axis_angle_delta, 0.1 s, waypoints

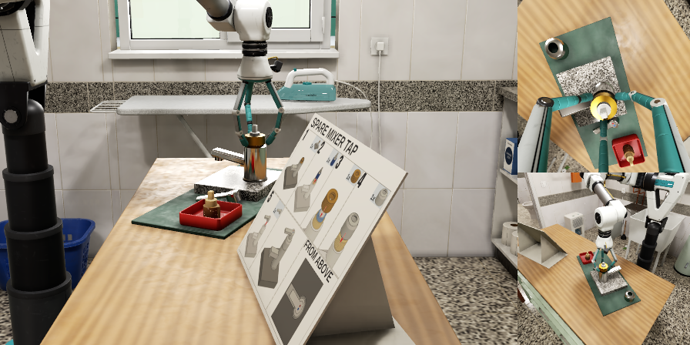R 575 -6 134, 0 1 -100, 33 -94 -1, 50, tips 0 -31 199, 27 16 200, -28 16 200. Camera 656 -1568 484, -5 96 -27, 100 5 0

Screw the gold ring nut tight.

position: 0.0 0.0 -0.1; rotation: 0.00 0.00 1.00 48.2; gripper: 5.5; thumb: 0.0 -0.3 0.0; index: 0.2 0.1 0.0; middle: -0.1 0.1 0.0
